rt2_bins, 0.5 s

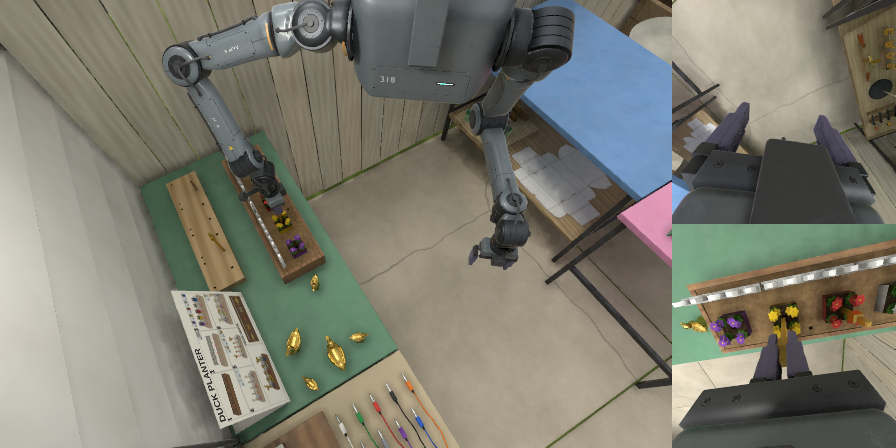R 211 -414 983, 0 0 -100, -77 -64 0, 13. L 300 300 978, 0 0 -100, 0 -100 0, 94. Base. Camera 809 -29 2117, -45 -13 -89, -18 98 -6

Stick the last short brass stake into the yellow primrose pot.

0 128 128 114 133 131 128 254 128 128 128 128 128 128 0 128 128 128
